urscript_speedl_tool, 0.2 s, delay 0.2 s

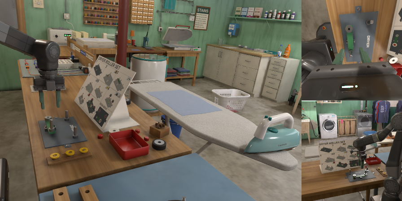R -383 380 905, 0 100 1, 86 0 51, 48. Base. Camera 501, 3 34 94, 100 -9 0

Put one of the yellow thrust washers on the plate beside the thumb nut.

speedl(in_tool([-0.226, -0.036, 0.024, 0.00, 0.00, -1.14]), a=5)
rq_move(144)
set_base([0.000, 0.000, 0.00])
